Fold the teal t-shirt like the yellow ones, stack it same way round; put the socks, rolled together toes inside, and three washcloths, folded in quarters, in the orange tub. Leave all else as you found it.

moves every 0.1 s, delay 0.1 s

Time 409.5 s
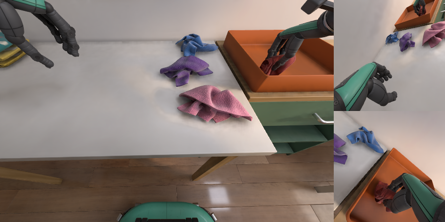C554 R590555347500600496499504600011t515530624i521556626m504556626r487550622l473552609e624521248 L441531318500600500446500416040t515480624i521426626m504426625r487425622l472423609e377530249 E500532

R500501494487500500500e493492514
R500501494487500500500
R500501495487500499500
R500502496487500499500
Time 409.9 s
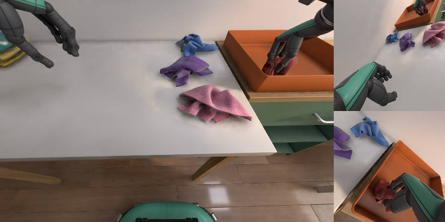C553 R590556343500597475499525597011t515530624i521556626m504556626r487550622l473552609e621519254 L441531318500600500446500416040t515480624i521426626m504426625r487425622l472423609e377530249 E500532

R500502497487500500500
R500502499487500500500
R499502500488500500500
R499503501488500499500
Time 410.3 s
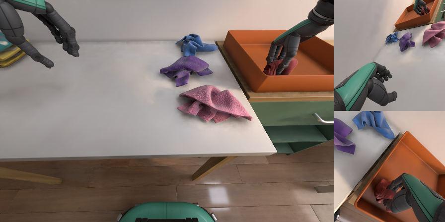C554 R590557341500590456499544590011t515530624i521556626m504556626r487550622l473552609e616517261 L441532318500600500446500416040t515480624i521426626m504426625r487425622l472423609e377530249 E500532

R500503502488500499500
R500503502489500500500
R500503501490500500500
R500503501491500500500
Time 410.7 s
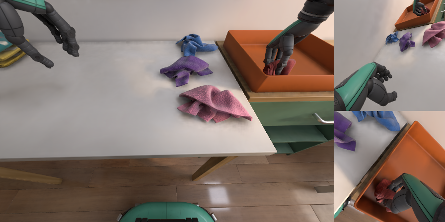C554 R590558341501582443499557582011t515530624i521556626m504556626r487550622l473552609e610517269 L441532318500600500446500416040t515480624i521426626m504426625r487425622l472423609e377530249 E500532

R500503502491500499500
R500503502492500499500
R500503502493500500500
R500502502494500500500
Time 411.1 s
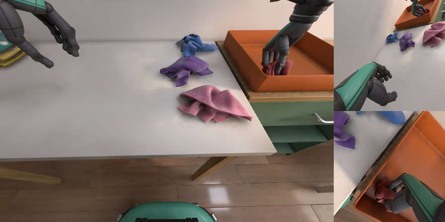C553 R590559342501573432500568573011t515530624i521556626m504556626r487550622l473552609e604517275 L441532318500600500446500416040t515480624i521426626m504426625r487425622l472423609e377530249 E500532

R500501501496500500500
hold
hold
hold
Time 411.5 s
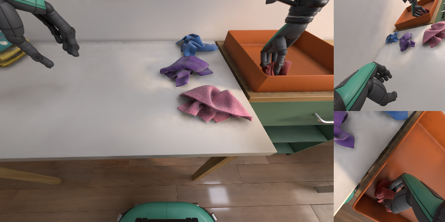C554 R590560342501568427500573568011t515530624i521556626m504556626r487550622l473552609e601517279 L441532318500600500446500416040t515480624i521426626m504426625r487425622l472423609e377530249 E500532

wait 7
Rt500501500i500502500m500502500r500504500l499504500
Rt500495500i500509500m500510500r500511500l499509501
Rt500491500i500515500m500516500r500522501l499521500
Rt500490500i500514500m500513500r501516500l500518500
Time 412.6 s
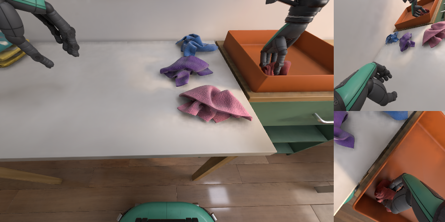C554 R590560342501568427500573568018t515528625i521561626m504562625r487557622l472558610e601517278 L441532318500600500446500416040t515480624i521426626m504426625r487425622l472423609e377530249 E500532

Rt500494500m500509500r501509499
Rr500505499l501506499
hold
hold
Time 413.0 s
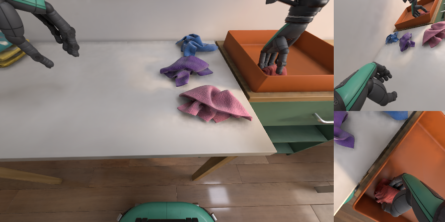C554 R590560342501568427500573568037t515521625i521573626m504573625r488571621l472574610e601517278 L441532318500600500446500416040t515480624i521426626m504426625r487425622l472423609e377530249 E500532

hold
hold
R500498502501500500500
R500495506503500500500
R499495508504500500500
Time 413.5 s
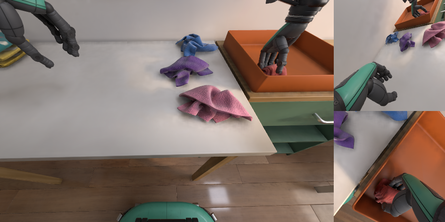C554 R590560343501569427500573569038t515520625i521573626m504574625r487573622l472576609e600517279 L441532318500600500446500416040t515480624i521426626m504426625r487425622l472423609e377530249 E500532

R499496508504500500500
R500497507504500500500
R501498507505500500500
R501498507505500500500
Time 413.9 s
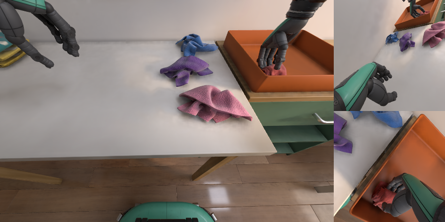C554 R590558346501573432500568573038t515520625i521573626m504574625r487573622l472576609e599516279 L441532318500600500446500416040t515480624i521426626m504426625r487425622l472423609e377530249 E500532

R500498507505500500500
R499499507505500500500e501496499
R500499506505500500500
R500498505505500500500
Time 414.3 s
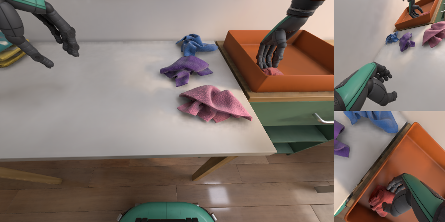C554 R590558349501577437500563577038t515520625i521573626m504574625r487573622l472576609e600515279 L441532318500600500446500416040t515480624i521426626m504426625r487425622l472423609e377530249 E500532

R500497505505500500500
R500497505504500500500
R500497504504500500500
R500497504505500501500
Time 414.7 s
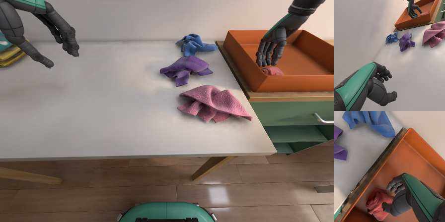C554 R590557352501581442500558581038t515520625i521573626m504574625r487573622l472576609e601515278 L441531318500600500446500416040t515480624i521426626m504426625r487425622l472423609e377530249 E500532

R500497504505500501500
R500497504505500500500
R500497504505500500500
R500497502
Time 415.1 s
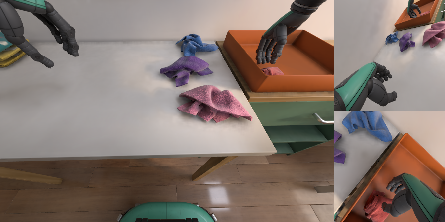C554 R590556354500585448499552585038t515520625i521573626m504574625r487573622l472576609e602515277 L441531318500600500446500416040t515480624i521426626m504426625r487425622l472423609e377530249 E500532

hold
hold
hold
R500494499501499500500t500501500i500499500m500499500r500499500l500499500 L502500500t500498500i500502500m500502500r500502500l500502500
R500487499502499500500 L505500500
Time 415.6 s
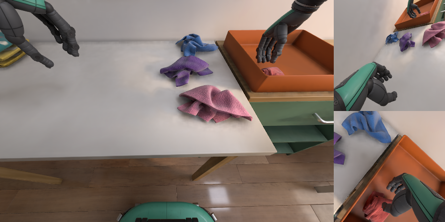C554 R590556355500587450499550587038t515520625i521573626m504574625r487573622l472576609e603515276 L441531318500600500446500416040t515480624i521426626m504426625r487425622l472424609e377530249 E500532

R500481498503499500500 L508500500
R499478497503498500500 L510501500
R498476496503498500500 L514502500
R498477495503498500500 L517502500
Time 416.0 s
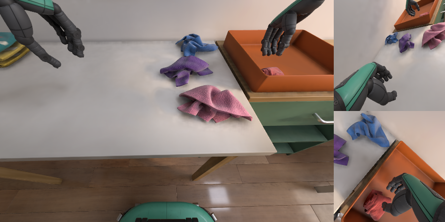C554 R590549354501589454497546589036t515521625i521572626m504573625r487573622l472575609e604512275 L444532318500600500446500416036t515479624i521428626m504428625r487427622l472425609e378531252 E500532

R497479491504497500500 L521503501
R496480486505496500500e514493483 L525504501500501500500
R494480480506496500500 L531506501500502500500
R492482474506496501500 L535507501500503500500
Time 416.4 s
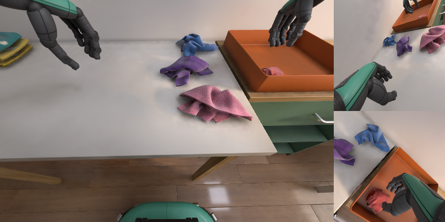C554 R588538350504592461493540592036t515521625i521572626m504573625r487573622l472575609e608510270 L455534319500600499445500416036t515479624i521428626m504428625r487427622l472425609e382532258 E500532

R490486471506495501500 L538509501500503500500
R488490469506494501500 L539509501501502500500
R485496468505493502500 L540508501501502500500
R483500468504492502500 L540508501500503500500
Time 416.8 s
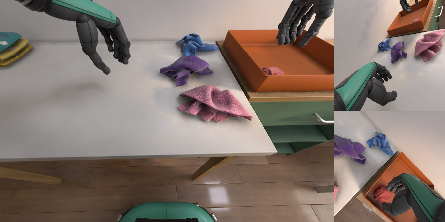C554 R583533337506595470485530594036t515521625i521572626m504573625r487573622l472575609e616510260 L471538319500600500442500418036t515479624i521428626m504428625r487427622l472425609e390534269 E500532

R480504468503491502500 L540508501500503500500e523500522
R476506467503490502500 L539508501500503499500
R474509466503490502500 L539508501500503499500
R475510467503491501500 L538508500
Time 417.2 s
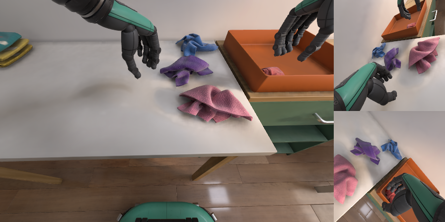C554 R574535324507597477471524593036t515521625i521572626m504573625r487573622l472575609e622514250 L488541320500600499438499421036t515479624i521428626m504428625r487427622l472425609e401535279 E500532

R476510470503491501500 L535508500501502500500
R478511473503491502500 L531509500501503500500
R481512476503492502500 L526510500
R484513479502493502500 L523511500500502499500
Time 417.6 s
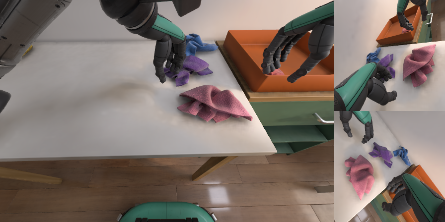C554 R565539312509598483460519590036t515521625i521572626m504573625r487573622l472575609e625518242 L501544320499600500436499423036t515479624i521428626m504428625r487427622l472425609e412535286 E500532

R487516482501495502500 L520511499
R490519485501496501500 L516512499
R492519488501497501500 L513512499500501500500
R493518490501498501500 L511511499
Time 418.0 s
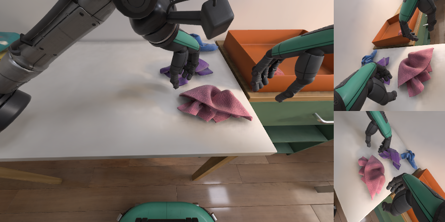C554 R559546305508599486453516587036t515521625i521572626m504573625r487573622l472575609e627521237 L510550320500600500435500424036t515479624i521428626m504428625r487427622l472425609e418538289 E500532

R494516492501498501500 L508509499
R496513493 L506507499
R498507496501499500500 L504504499
hold
